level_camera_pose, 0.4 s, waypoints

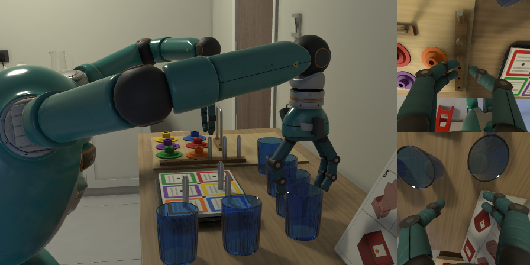R 187 297 851, -1 100 3, 93 0 37, 70, tips 0 -44 145, 12 43 146, -12 43 146. L 29 316 1427, 1 100 -1, 12 -1 -99, 19, tips 0 19 145, 12 -17 147, -12 -18 147. Base. Camera 436, 0 22 97, 100 1 0
R547574463499600503593500537070t500500500i500500500m500500500 L507579607501600499512499401019t500500500i500500500m500500500 B500500500

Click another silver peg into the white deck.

Rm500500501 L507580609501600500512500401019
